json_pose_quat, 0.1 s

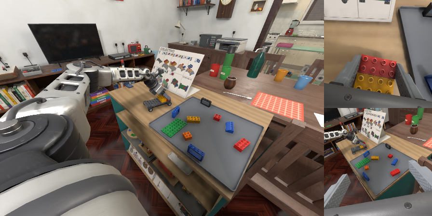R 339 -136 381, 51 77 -38, 85 -53 4, 110. L 572 514 55, 62 -18 -76, -28 -96 0, 62. Base. Head 46 36. Camera 99 61 430, 56 58 -59, 72 -70 0
{"right": {"position": [0.339, -0.136, 0.381], "rotation": [0.253, -0.721, -0.413, -0.496], "gripper": 0.110}, "left": {"position": [0.572, 0.514, 0.055], "rotation": [0.048, 0.929, -0.131, 0.342], "gripper": 0.062}, "base": [0.000, 0.000, 0.000], "head": [0.802, 0.629]}

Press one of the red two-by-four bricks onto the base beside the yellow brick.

{"right": {"position": [0.340, -0.134, 0.381], "rotation": [0.253, -0.721, -0.413, -0.495]}, "left": {"position": [0.570, 0.515, 0.031], "rotation": [0.045, 0.936, -0.131, 0.323], "gripper": 0.051}}
